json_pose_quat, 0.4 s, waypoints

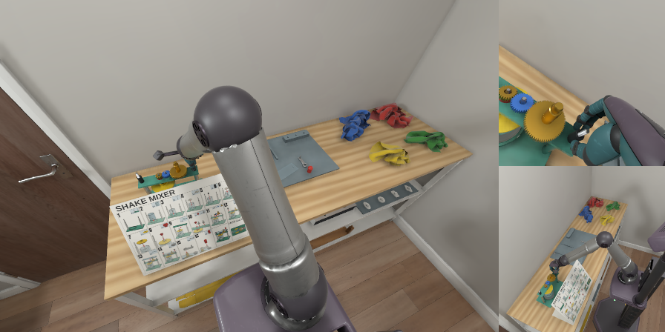R 618 135 202, 1 1 -100, 100 -7 1, 15, tips 16 30 124, 24 60 126, 7 61 126, -10 43 56, -22 42 51. Base. Camera 15 126 833, 61 -25 -75, -37 -93 0
{"arm": {"position": [0.618, 0.135, 0.202], "rotation": [0.001, 0.731, 0.682, 0.009], "gripper": 0.015, "thumb": [0.016, 0.030, 0.124], "index": [0.024, 0.060, 0.126], "middle": [0.007, 0.061, 0.126], "ring": [-0.010, 0.043, 0.056], "little": [-0.022, 0.042, 0.051]}, "base": [0.000, 0.000, 0.000]}

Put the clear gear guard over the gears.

{"arm": {"position": [0.618, 0.135, 0.245], "rotation": [0.002, 0.731, 0.682, 0.014], "gripper": 0.022, "thumb": [0.016, 0.028, 0.124], "index": [0.024, 0.066, 0.126], "middle": [0.007, 0.066, 0.126], "ring": [-0.010, 0.041, 0.062], "little": [-0.022, 0.041, 0.054]}}
